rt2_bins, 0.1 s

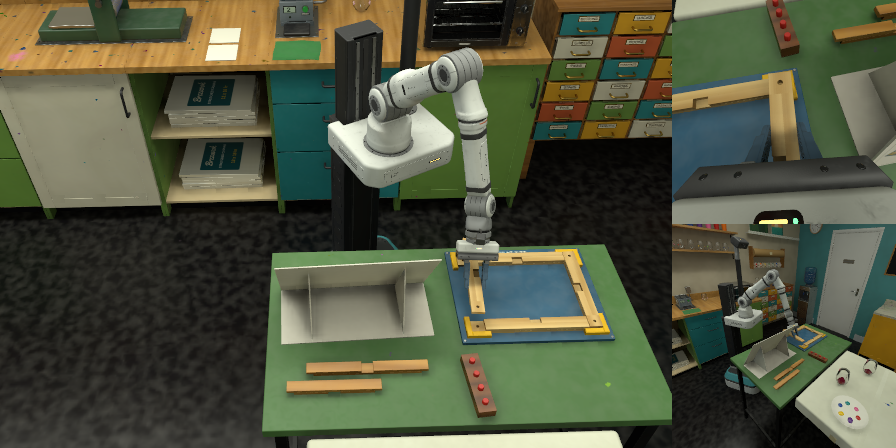R 637 -67 78, 49 -30 -82, -53 -85 0, 35. Base. Camera 1497 -961 1470, -63 34 -70, 48 88 -1

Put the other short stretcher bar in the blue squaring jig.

0 131 126 123 128 128 132 208 128 128 128
